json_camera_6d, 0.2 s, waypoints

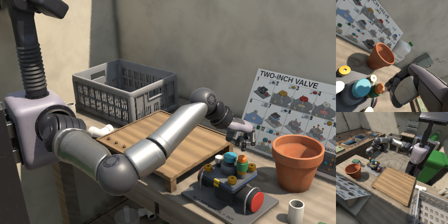R 209 102 1110, 15 89 44, 97 -22 10, 0, tips 18 38 67, 14 40 105, 5 36 63, -8 34 56. Base. Camera 768, -4 -91 -42
{"arm": {"position": [0.209, 0.102, 1.110], "rotation": [-0.180, -0.410, 0.894, 0.972, -0.216, 0.096], "gripper": 0.000, "thumb": [0.018, 0.038, 0.067], "index": [0.014, 0.040, 0.105], "middle": [0.005, 0.036, 0.063], "ring": [-0.008, 0.034, 0.056]}, "base": [0.000, 0.000, 0.000]}

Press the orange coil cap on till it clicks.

{"arm": {"position": [0.209, 0.103, 1.109], "rotation": [-0.137, -0.417, 0.899, 0.965, -0.260, 0.027], "gripper": 0.000, "thumb": [0.017, 0.038, 0.067], "index": [0.014, 0.040, 0.105], "middle": [0.005, 0.036, 0.063], "ring": [-0.008, 0.034, 0.056]}, "base": [0.000, 0.000, 0.000]}
